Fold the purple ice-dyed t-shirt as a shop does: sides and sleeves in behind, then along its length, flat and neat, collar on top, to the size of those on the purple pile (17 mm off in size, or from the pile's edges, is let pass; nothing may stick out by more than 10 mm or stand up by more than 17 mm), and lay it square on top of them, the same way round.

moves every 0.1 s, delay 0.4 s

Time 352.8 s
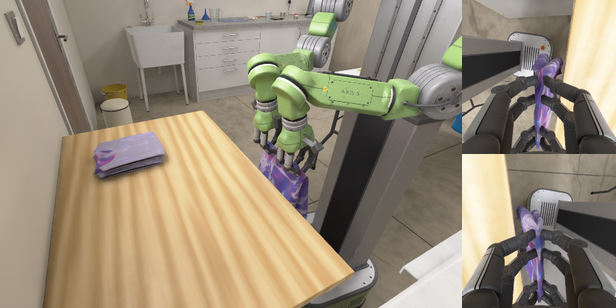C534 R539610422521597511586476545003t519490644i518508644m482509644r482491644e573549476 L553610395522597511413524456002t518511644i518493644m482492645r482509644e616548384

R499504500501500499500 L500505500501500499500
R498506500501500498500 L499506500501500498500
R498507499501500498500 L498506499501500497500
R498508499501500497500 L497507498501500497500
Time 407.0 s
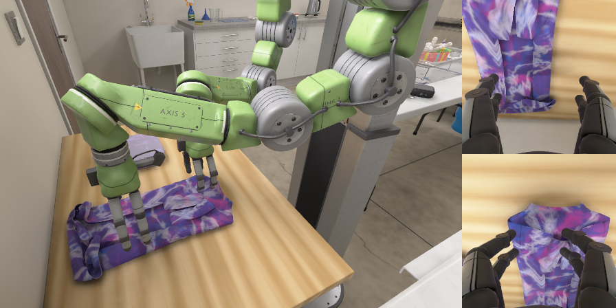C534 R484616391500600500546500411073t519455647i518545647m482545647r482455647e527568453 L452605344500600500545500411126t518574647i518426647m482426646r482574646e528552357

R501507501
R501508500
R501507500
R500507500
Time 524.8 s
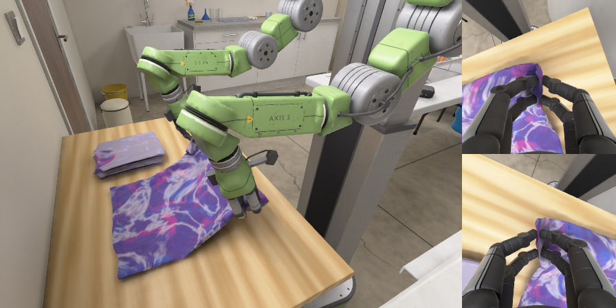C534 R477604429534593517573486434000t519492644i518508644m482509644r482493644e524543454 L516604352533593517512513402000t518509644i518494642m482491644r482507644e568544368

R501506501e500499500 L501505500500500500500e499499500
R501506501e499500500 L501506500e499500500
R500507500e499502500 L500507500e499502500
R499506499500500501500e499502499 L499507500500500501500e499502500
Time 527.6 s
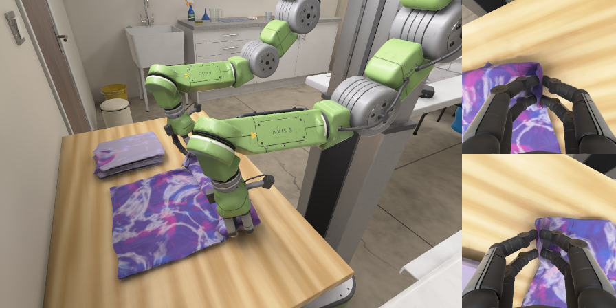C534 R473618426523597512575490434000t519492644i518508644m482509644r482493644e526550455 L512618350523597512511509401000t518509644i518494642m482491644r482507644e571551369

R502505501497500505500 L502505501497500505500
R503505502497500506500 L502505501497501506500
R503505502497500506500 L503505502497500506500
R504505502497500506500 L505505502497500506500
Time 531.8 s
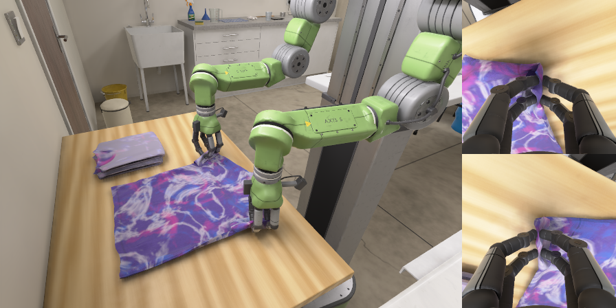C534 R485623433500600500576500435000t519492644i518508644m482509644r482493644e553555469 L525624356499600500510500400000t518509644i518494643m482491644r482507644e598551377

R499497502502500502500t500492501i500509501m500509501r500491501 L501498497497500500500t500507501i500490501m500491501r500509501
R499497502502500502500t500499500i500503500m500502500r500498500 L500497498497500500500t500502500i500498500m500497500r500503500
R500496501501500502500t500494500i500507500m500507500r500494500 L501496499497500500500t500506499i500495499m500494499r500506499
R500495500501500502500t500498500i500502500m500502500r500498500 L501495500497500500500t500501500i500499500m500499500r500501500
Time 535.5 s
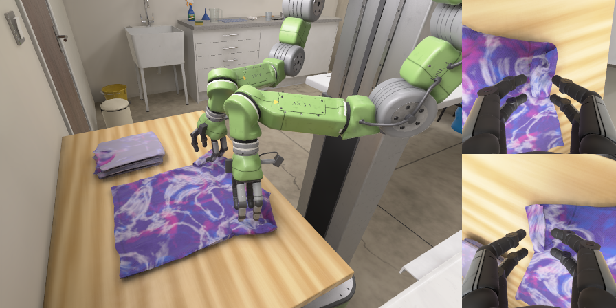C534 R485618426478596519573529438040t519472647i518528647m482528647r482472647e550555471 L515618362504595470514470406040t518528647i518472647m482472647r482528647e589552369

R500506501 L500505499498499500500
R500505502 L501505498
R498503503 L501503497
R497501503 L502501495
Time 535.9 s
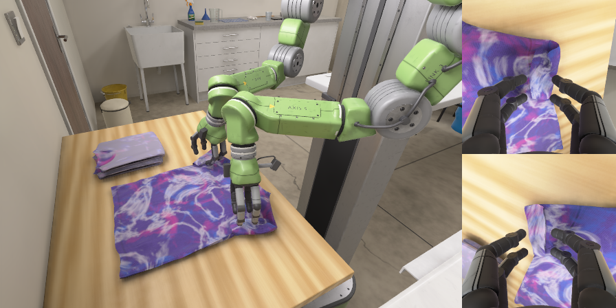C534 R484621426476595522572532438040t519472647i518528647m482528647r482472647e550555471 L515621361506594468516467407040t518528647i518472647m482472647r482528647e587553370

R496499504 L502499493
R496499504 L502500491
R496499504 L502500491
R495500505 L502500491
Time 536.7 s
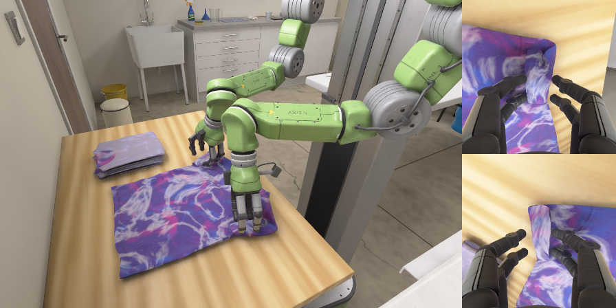C534 R482623428475594522572534439040t519472647i518528647m482528647r482472647e550556471 L515624357506594466517466408040t518528647i518472647m482472647r482528647e587553370

R494500506 L503500488
R494500506 L503500488
R494500506 L503499488
R494499506 L502499488
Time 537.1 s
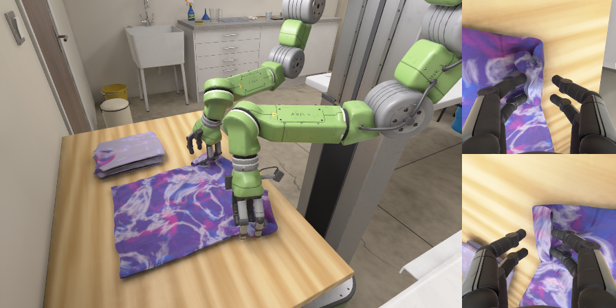C534 R480623430474594523571535439040t519472647i518528647m482528647r482472647e550556470 L516623353506594466517466408040t518528647i518472647m482472647r482528647e588553371

R494500506 L502499488
R494500506 L503500488
R494500507 L503500488
R493499507500500500500 L503500487
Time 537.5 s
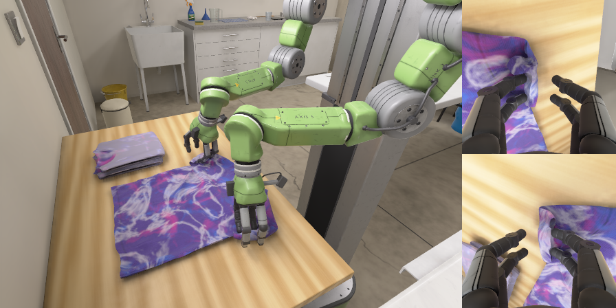C534 R477623433474594523571535439040t519472647i518528647m482528647r482472647e550556470 L517623348506594466517466408040t518528647i518472647m482472647r482528647e590553372

R493499506 L503499487
R493499506 L503499488
R494500506 L502500488
R495500506 L502500488
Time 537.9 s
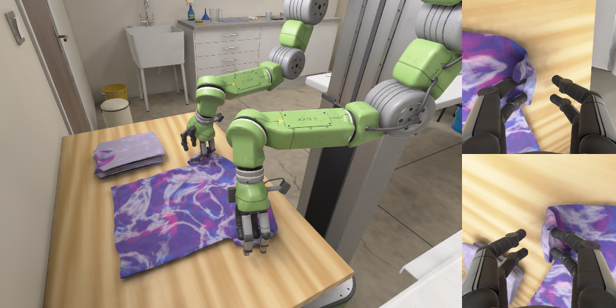C534 R474623435474594523571534439040t519472647i518528647m482528647r482472647e550556469 L518623342506594466517466407040t518528647i518472647m482472647r482528647e590553373

R495500506 L503500488
R494499506 L502499489
R494499506 L502499489
R495500505 L502499490
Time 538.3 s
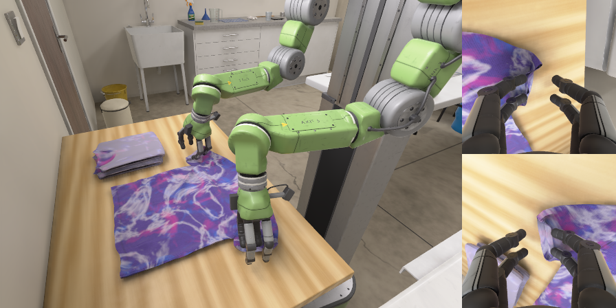C534 R471623438474594522571534439040t519472647i518528647m482528647r482472647e550556468 L519623337506594466517466407040t518528647i518472647m482472647r482528647e590554374

R495500505 L502499490
R495500505 L502499490
R496499505 L502500491
R496499504 L502500492
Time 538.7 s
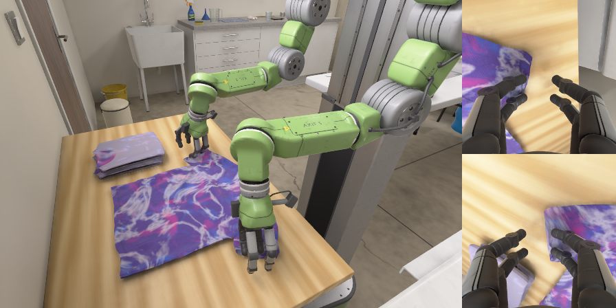C534 R468623440474594522571534439040t519472647i518528647m482528647r482472647e549556467 L520623332506594466517466407040t518528647i518472647m482472647r482528647e589554375

R496499504 L502500493
R496500504 L502499493
R497498503 L502498495
R498495502 L501495496
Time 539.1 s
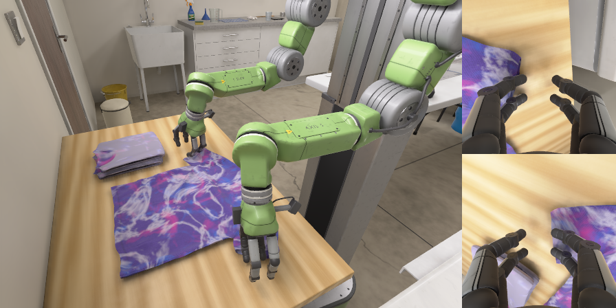C534 R466623442474594523571534439040t519472647i518528647m482528647r482472647e549556467 L521623328506594466517466408040t518528647i518472647m482472647r482528647e589554375

R499493502 L501493498
R500491502 L501491499
R501489500 L501489501
R502488499 L501488502
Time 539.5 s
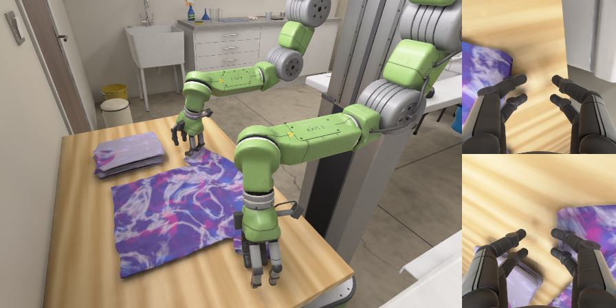C534 R464623443474594522571534439040t519472647i518528647m482528647r482472647e548556466 L521623325506594466517466408040t518528647i518472647m482472647r482528647e588554376

R504488498 L500487504
R505488497 L499488506
R505489496 L500490507
R505492496 L500492506
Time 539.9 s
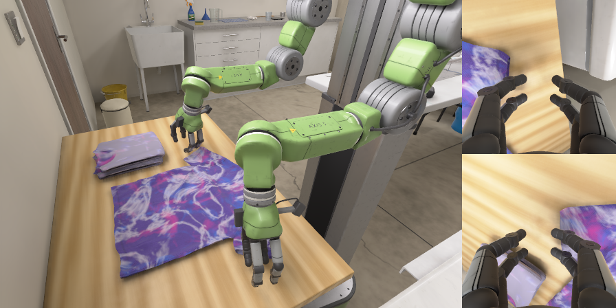C534 R464620444474594522571534439040t519472647i518528647m482528647r482472647e548556466 L521620325506594466517466408040t518528647i518472647m482472647r482528647e588554376

R504495497 L500495504
hold
hold
hold
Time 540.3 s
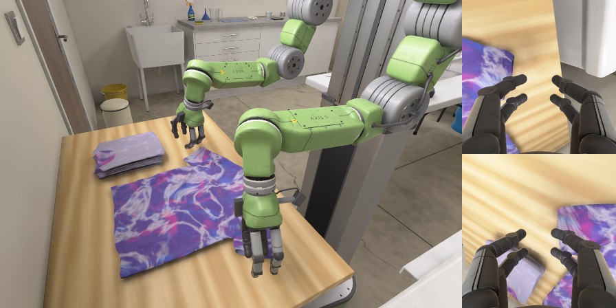C534 R466615443474594522571534439040t519472647i518528647m482528647r482472647e549555467 L521615327506594466517466408040t518528647i518472647m482472647r482528647e589553376

R500495500499503499500t500501500 L500498500t500499500m500501500
R500490499497505498500i500498500m500498500r500502500 L500495501i500501500
R500486498496507498500i500499500m500499500r500501500 L501493501501501500500t500496499i500506499m500506499r500494499
R500484497496508498500 L501493502501502500500t500498500i500502500m500502500r500498500
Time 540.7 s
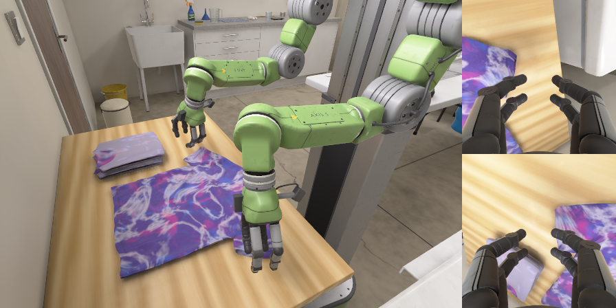C534 R466614442474594523571534439040t519472647i518528647m482528647r482472647e549555467 L521614328506594466517466408040t518528647i518472647m482472647r482528647e589552376

R501483494496510498500t500505499i500494498m500494498r500506498 L502492502501502500500t500496499i500506499m500506499r500494499
R500482491495511497500t500502500i500498500m500498500r500502500 L502491503500502500500t500499500i500500501m500500501r500500501
R501482487494511496500t500505499i500493498m500493498r500507498 L502490504501502500500t500498499i500504499m500504499r500496499
R501482484494512496500t500501501i500500501m500500501r500500501 L503490505501502500500t500500501i500499501m500500501r500500501
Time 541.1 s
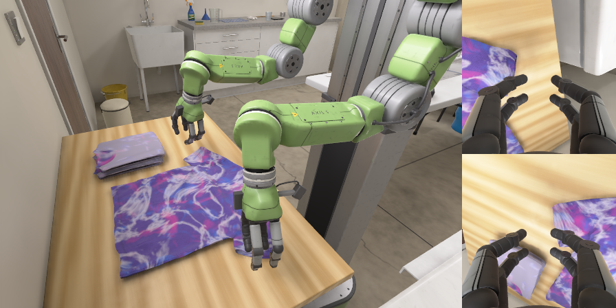C534 R466610441478595520567530432038t519473647i518527647m482527647r482473647e548554466 L521612328506594467516466407035t518526646i518475646m482475646r482526646e589552376

R501482480495512497500t500504499i500495499m500495499r500505499 L503490505501503500500t500498500i500505499m500505499r500495499
R501483476495512497500t500500501i500501501m500501501r500499501 L503490507t500500501i500500501m500500501r500500501
R502484473494512496500 L504490508501502500500t500498500i500504499m500504499r500496499
R502485471494512496500i500501501m500501501r500499501 L504490508501502501500i500499500m500499500r500500501
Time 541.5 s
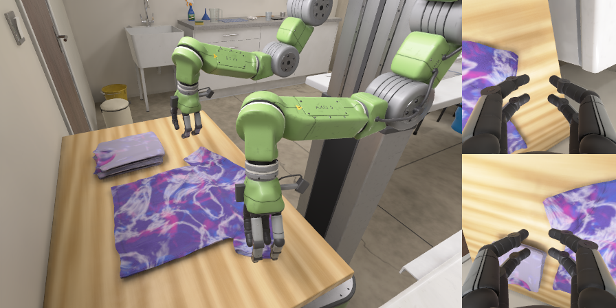C534 R467602437485598516557522421029t519477646i518522646m482522646r482478646e544552464 L521608329505595468513467406030t518524646i518478646m482477646r482523646e591551376

R502486468494511497500t500501500 L505491509501502500500
R502488467494511497500t500502500i500499500m500498500r500502500 L505491510501502500500t500499500i500499500m500499500
R503490467494510497500t500505498i500495498m500495498r500506498 L505492510501502500500t500497499i500505499m500505499r500495498
R503491469495509497500t500502500i500498500m500498500r500502500 L505493509501502500500t500498500i500501500m500501500r500499499
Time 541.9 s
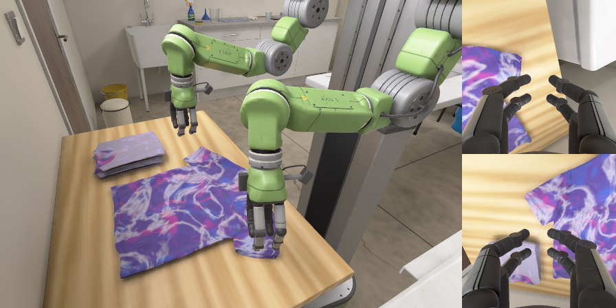C534 R468596426492599511543513410028t519477647i518522646m482522646r482478646e537550460 L522604332503595469510468406027t518522646i518480646m482480646r482521646e593549377

R503492471496508498500 L505494509501502500500t500497499i500505499m500504499r500494498
R502494475496506498500e491495490 L503494508t500500501i500499501m500499501r500502501
R502496485497504499500e496495495 Le502505499
R501498495e499498498 Lm500498501r500503501e499506500
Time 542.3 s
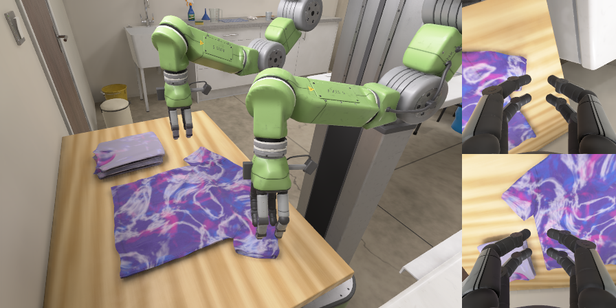C534 R469591412498600504529505404023t519480646i518520646m482520646r482481646e531549454 L524601336502595470507470405024t518520646i518481646m482481646r482519646e596548377

R501500501500500500500
L501499501i500499500
hold
hold
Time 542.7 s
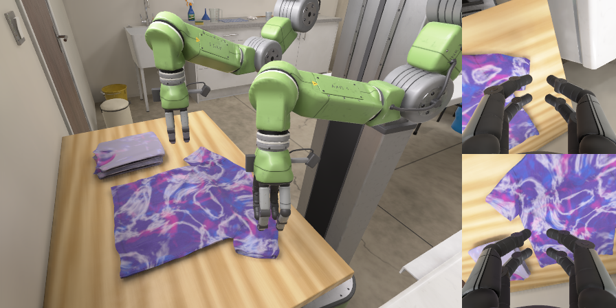C534 R469589403500600500521500402024t519480647i518520647m482520647r482480647e527546450 L525599338501595470506470405023t518520647i518481647m482481646r482519646e598547377

hold
R501502500 L501502501
R501508500e501509501 L501508501e501510501
R501517501e500518501 L501517500e500519501
R501523501e500525500 L501523500e500526500
R500523501e500525500 L500523500e500525500
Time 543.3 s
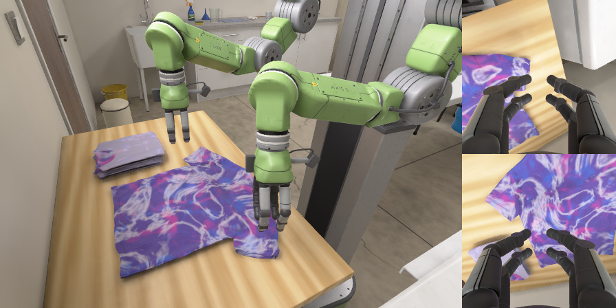C534 R469589403500600500521500402024t519480647i518520647m482520647r482480647e527547450 L525599338502596470506470405024t518520647i518480647m482480647r482520647e598548377

R500520500e500522500 L500520501e500522500
R501514500e500514500 L501513501e500514500
Re500505500 L501505501
R501500501
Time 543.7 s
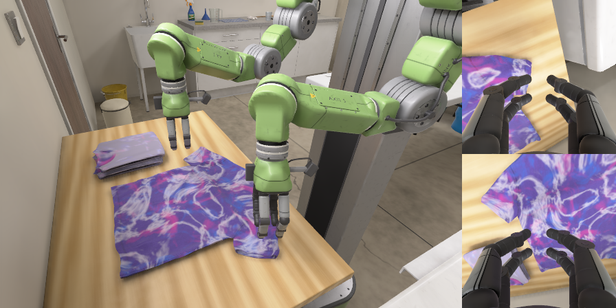C534 R469596404500600501521500402024t519480647i518520647m482520647r482480647e527553450 L525606338502596470506470405024t518520647i518480647m482480647r482520647e598554377

hold
hold
hold
hold
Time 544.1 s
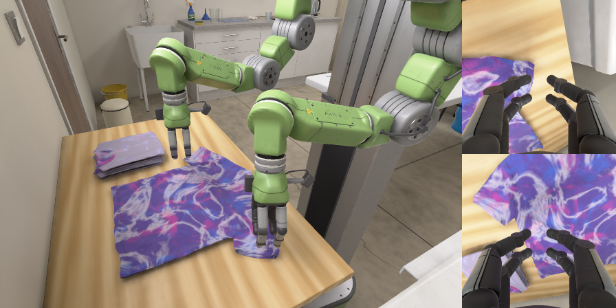C534 R469602403500600501522501402024t519480647i518520647m482520647r482480647e527559450 L525612338502596470506470405024t518520647i518480647m482480647r482520647e598561377

L500500501500501500500 B500500502
L500500502 B501499504
L499499503500501500500 B502499507
L498499504500502500500 B503499509
L497500504500503500500 B503498511
L496500504500503500500 B503498513
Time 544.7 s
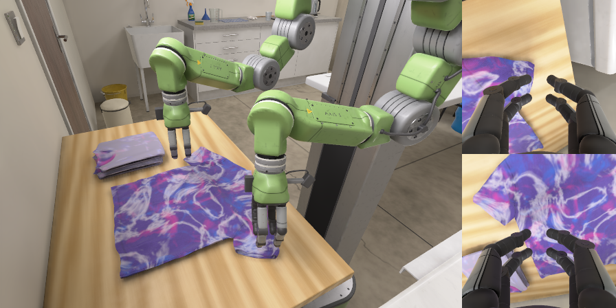C534 R469602403500600500522500402024t519480647i518520647m482520647r482480647e527559450 L525612338502596470506470405024t518520647i518480647m482480647r482520647e598561377

L496500505500503500500 B504497515
L496499507500503500500 B505497518
L496500507500504500500 B505497519
L494500507500504500500 B505497521
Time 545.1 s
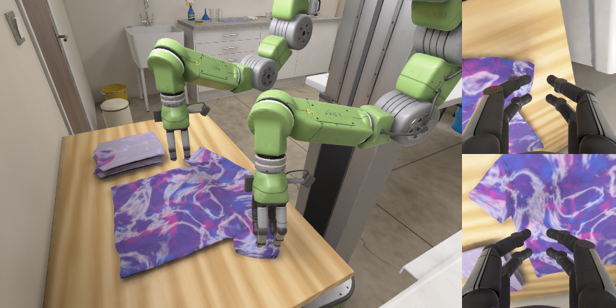C534 R469602400500600501524501403024t519480647i518520647m482520647r482480647e525559449 L525612338502596470505470405024t518520647i518480647m482480647r482520647e598561377

L494500507500504500500 B506497522
L494499508500505500500 B506497523
L494499509500505501500 B506497524
L494499508500505501500 B506496524
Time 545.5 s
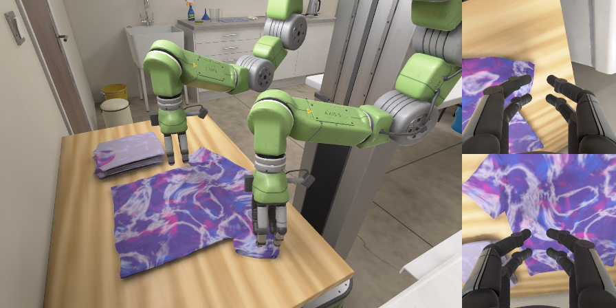C534 R468602395500600500529500404024t519480647i518520647m482520647r482480647e522559447 L525612339502595470505470405024t518520647i518480647m482480647r482520647e598561377

L494500509500505500500 B507496525
L493500509500505500500 B507496525
L493499509500505500500 B506496525
L494499508501505500500 B506496524
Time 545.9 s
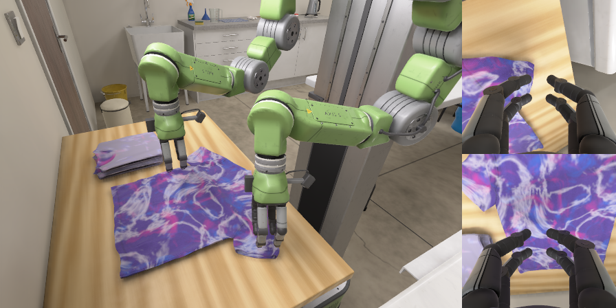C534 R467602388500600501536501407024t519480647i518520647m482520647r482480647e518559443 L525612338501595470506470405024t518520647i518480647m482480647r482520647e598561377

L494499508501505500500 B506496523
L495500508500504500500 B506497523
L495500508500504500500 B506497522
L495500507500504500500 B506497521
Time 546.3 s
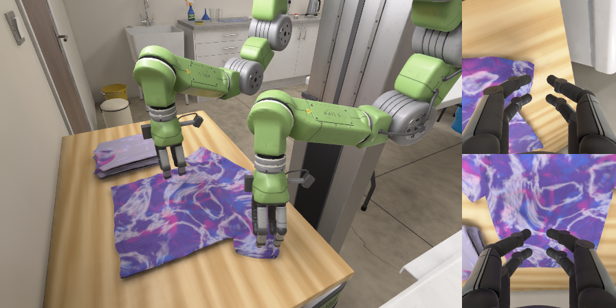C534 R467602381500600501542501409024t519480647i518520647m482520647r482480647e513559439 L525612338502595470506470405024t518520647i518480647m482480647r482520647e598561378

L495500506500504500500 B505497519
L495500506500503500500 B504497517
L496499506500503501500 B504498515
L497499506500503501500 B503498513
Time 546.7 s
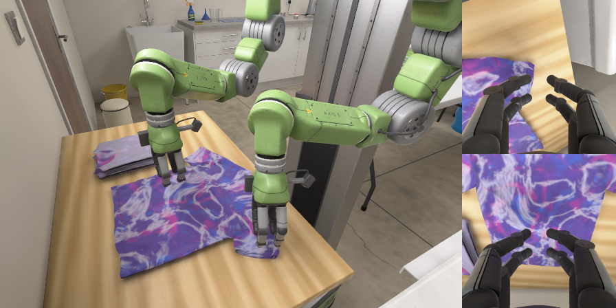C534 R467602374500600501548500412024t519480647i518520647m482520647r482480647e510559436 L525612338502596471506471405024t518520647i518480647m482480647r482520647e597561378

L498499504500502500500 B503498511
L499500503500502500500 B502498509
L499499503 B502499506
B501500504
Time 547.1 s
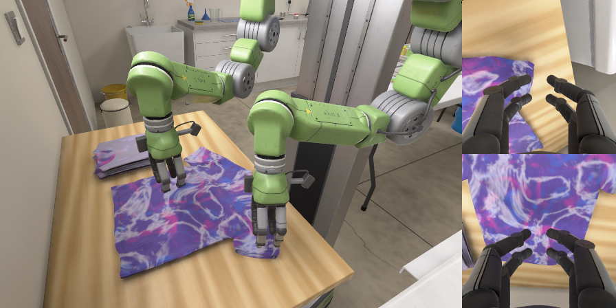C534 R468602369500600500552500415024t519480647i518520647m482520647r482480647e507559432 L525612338501596470506470405024t518520647i518480647m482480647r482520647e597561379

L500499501
hold
hold
hold
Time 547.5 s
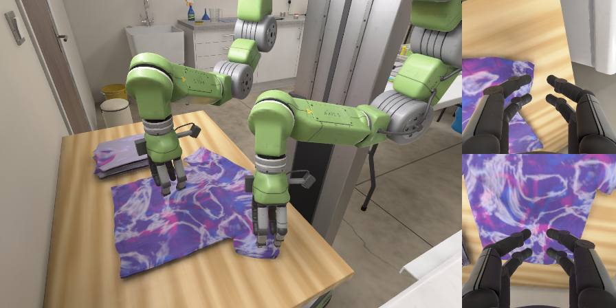C534 R468602367500600501554500416024t519480647i518520647m482520647r482480647e506559431 L525612338501596470506470405024t518520647i518480647m482480647r482520647e597561379

hold
R499500495
R497500489 L500500501501501500500
R496500485 L500500501502501500500
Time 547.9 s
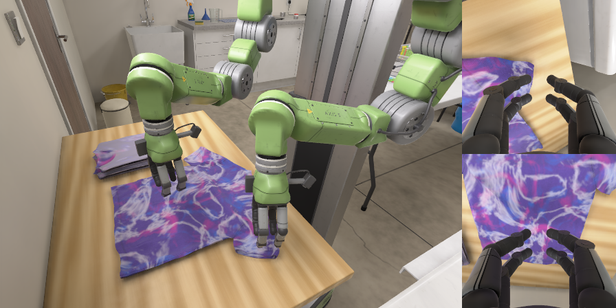C534 R468602366500600501555500416024t519480647i518520647m482520647r482480647e506559431 L525612338501596471506471405024t518520647i518480647m482480647r482520647e597561379

R495500484500501500500 L500500501503501500500t500501500
R495501483
R495501482500501501500 L500500501502501500500
R495502482 L500500502503501500500
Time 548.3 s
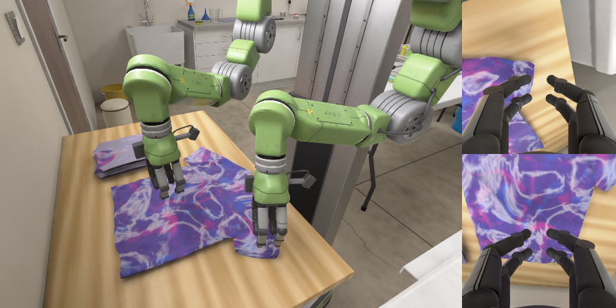C534 R467602363500600501555501416024t519480647i518520647m482520647r482480647e505559428 L525612338501596471505471404024t518520647i518480647m482480647r482520647e597561379

R495501481t500499500i500501500m500501500r500499500 L500500502503501500500i500499500m500499500r500501500
R494502480500501500500 L500501502503501500500
R494502480 L500501501503501500500
R494503481 L500501501504501500500
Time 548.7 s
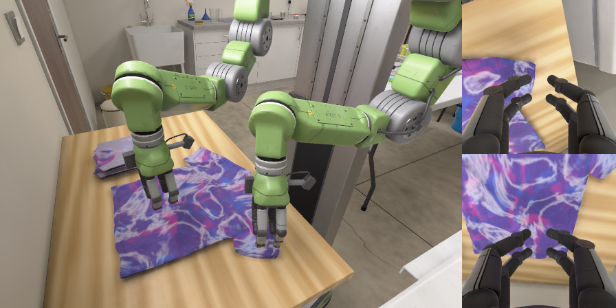C534 R465602356499600501553501416024t519480647i518520647m482520647r482480647e502558422 L525612338501597475504475403025t518521647i518480647m482480647r482520647e596561380

R495503482499501501500 L500501501504501500500
R495503482 L500501502503501500500
R495504483500501501500 L500501502503501500500
R495504484500501500500 L500501501503501500500
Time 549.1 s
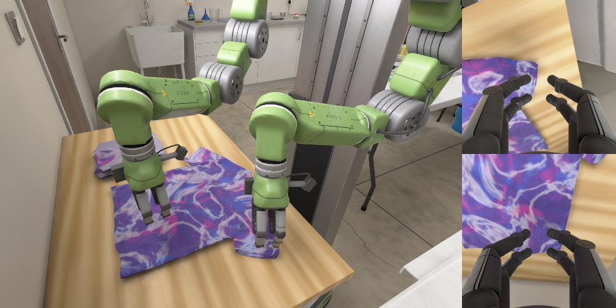C534 R463604347500600502553502415025t519479647i518521647m482521647r482479647e498556414 L525613339501598479503479402026t518521647i518479647m482479647r482521647e596561380

R496505484500501500500t500499500i500501500r500499500 L500502501504502500500t500501500i500499500m500499500r500501500
R496505485 L500502501504502500500
R496506487500501501500 L500502501504501500500
R496506489499502501500 L500502501503501500500
